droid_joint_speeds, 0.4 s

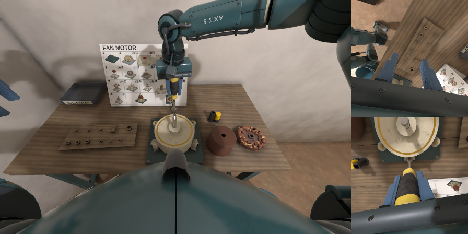R joints 116 6 -117 78 -59 74 52, 486 7 189, 0 0 -100, -17 99 0, 29. L joints 132 85 -101 119 -71 115 -33, 310 389 296, 0 0 -100, 94 34 0, 44. Torso joints 388. Base. Head 0 50. Camera 106 0 492, 64 0 -77, 0 -100 0

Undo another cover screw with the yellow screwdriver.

[-0.15, 0.07, 0.24, 0.01, -0.23, 0.15, -2.06, 1.00, 0.01, -0.01, 0.01, -0.01, 0.01, 0.01, 0.00, 0.60, -0.005, 0.000, 0.000, 0.000, 0.00, 0.00]
